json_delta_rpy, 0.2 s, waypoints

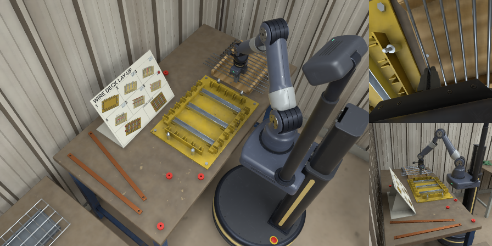R 433 -252 893, 0 0 -100, 1 -100 0, 5. Base. Camera -86 917 2220, 35 -46 -81, -80 -60 0

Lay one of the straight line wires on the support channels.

{"arm": {"position": {"x": 0.2, "y": 8.7, "z": 24.8}, "rotation": {"roll": -0.4, "pitch": -0.3, "yaw": 4.1}, "grip": 0.00}, "base": {"forward": 0.1, "left": 0.0, "turn_left": 0.0}}
